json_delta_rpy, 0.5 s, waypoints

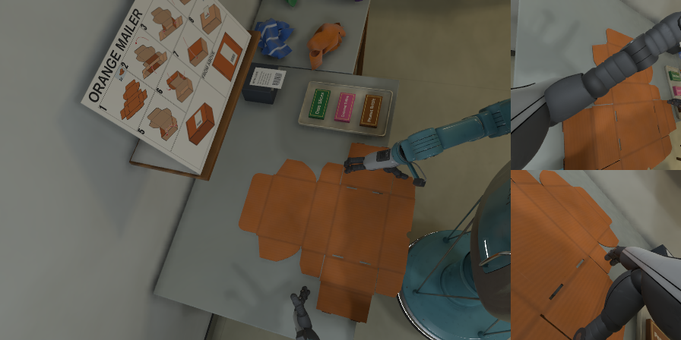R 409 -149 820, -2 -1 -100, 100 5 -2, 96, tips 15 -36 106, 21 130 107, 4 130 108. L 477 240 882, -43 -86 -28, -72 14 68, 96, tips 122 -1 32, 23 -121 117, 4 -127 121. Base. Camera 437 335 1906, 28 -35 -89, -94 -28 -18

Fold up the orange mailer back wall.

{"right": {"position": {"x": -17.7, "y": 93.8, "z": -19.1}, "rotation": {"roll": 0.7, "pitch": -5.9, "yaw": 3.6}, "thumb": {"thumb_x": -0.3, "thumb_y": -0.5, "thumb_z": 0.0}, "index": {"index_x": 0.0, "index_y": -0.1, "index_z": 0.1}, "middle": {"middle_x": 0.1, "middle_y": 0.0, "middle_z": -0.1}}, "left": {"position": {"x": 42.0, "y": 7.6, "z": 4.3}, "rotation": {"roll": -14.2, "pitch": 16.5, "yaw": 13.5}, "thumb": {"thumb_x": 0.0, "thumb_y": 0.0, "thumb_z": -0.2}, "index": {"index_x": 0.4, "index_y": -1.1, "index_z": -0.7}, "middle": {"middle_x": -0.8, "middle_y": -0.2, "middle_z": 0.2}}, "base": {"forward": -0.1, "left": 0.0, "turn_left": 0.0}}
